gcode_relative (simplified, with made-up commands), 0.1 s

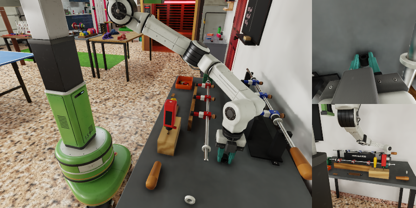R 832 -247 837, 0 0 -100, -100 -1 0, 27. Base. Camera 693 -782 1366, -23 83 -50, 96 26 0

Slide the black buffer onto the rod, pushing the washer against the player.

G91 G1 X0.3 Y-0.1 Z3.8 A0.0 B0.0 C0.0 S16.8
